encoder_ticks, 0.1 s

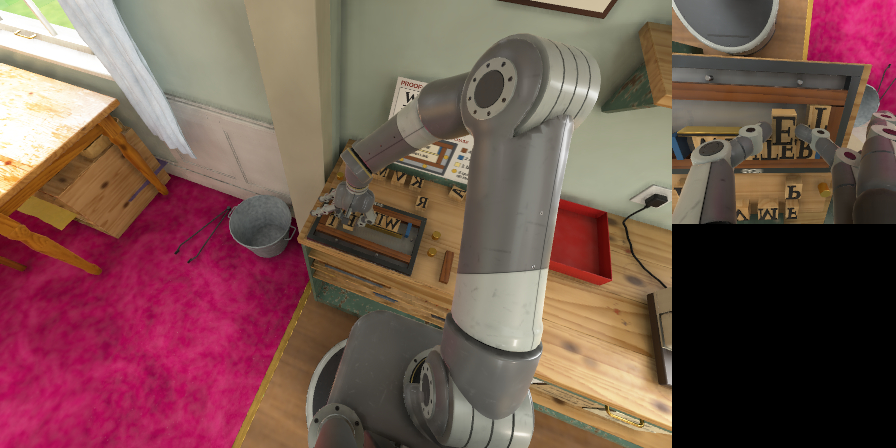R joints -14 42 26 113 -39 34 -37, 462 301 82, 0 5 -100, 3 100 5, 30, tips 0 -28 176, 30 116 164, 0 25 178, -30 114 166. Torso joints 885. Base. Camera 2 180 877, 46 17 -87, 35 -94 0
1891,2529,2343,3334,1600,2437,1628,30,0,-28,176,30,116,164,0,25,178,-30,114,166,885,0,0,2048

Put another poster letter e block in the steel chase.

1888,2535,2340,3332,1598,2433,1631,15,0,-26,175,30,120,161,0,22,177,-30,120,161,885,0,0,2048
